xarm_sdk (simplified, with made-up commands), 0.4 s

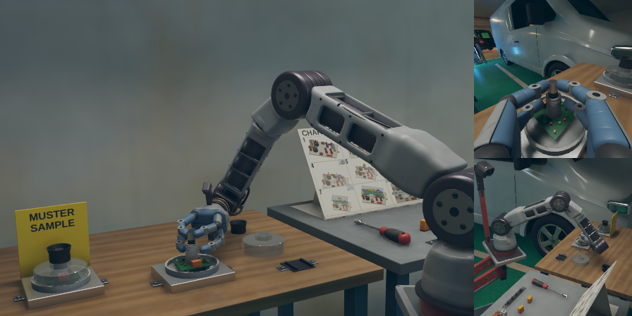R 820 -191 82, 21 96 -16, 98 -22 -3, 9, tips 18 -12 146, 18 13 145, -18 25 147, -18 -23 147. Base. Camera 619 946 455, 9 -98 -16, -100 -8 -2
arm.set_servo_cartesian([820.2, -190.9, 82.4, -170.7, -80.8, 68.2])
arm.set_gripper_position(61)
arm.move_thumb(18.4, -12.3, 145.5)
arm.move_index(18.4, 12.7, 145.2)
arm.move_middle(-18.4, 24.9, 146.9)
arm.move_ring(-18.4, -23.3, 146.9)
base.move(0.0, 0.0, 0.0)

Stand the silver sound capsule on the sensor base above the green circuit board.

arm.set_servo_cartesian([820.2, -190.9, 75.1, -170.9, -80.7, 68.4])
arm.set_gripper_position(0)
arm.move_thumb(18.4, 7.6, 135.1)
arm.move_index(18.4, -16.6, 129.1)
arm.move_middle(-18.4, 25.2, 147.0)
arm.move_ring(-18.4, -23.6, 147.0)
base.move(-0.1, -0.1, 0.0)
